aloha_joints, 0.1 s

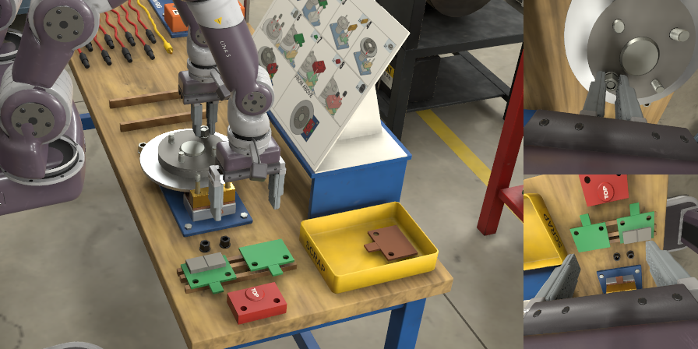R joints 16 20 21 116 0 23 -103, 373 -279 161, 0 0 -100, -100 5 0, 94. L joints -22 31 31 92 0 26 106, 423 46 104, 0 0 -100, -99 10 0, 18. Torso joints 752. Base. Camera -112 -1325 1070, 35 72 -59, 91 -40 6
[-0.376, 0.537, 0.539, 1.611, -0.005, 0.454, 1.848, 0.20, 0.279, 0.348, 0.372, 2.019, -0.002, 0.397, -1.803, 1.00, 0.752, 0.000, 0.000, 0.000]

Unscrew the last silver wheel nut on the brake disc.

[-0.377, 0.535, 0.541, 1.611, -0.004, 0.456, 2.301, 0.00, 0.279, 0.347, 0.373, 2.019, -0.002, 0.397, -1.803, 1.00, 0.752, 0.000, 0.000, 0.000]
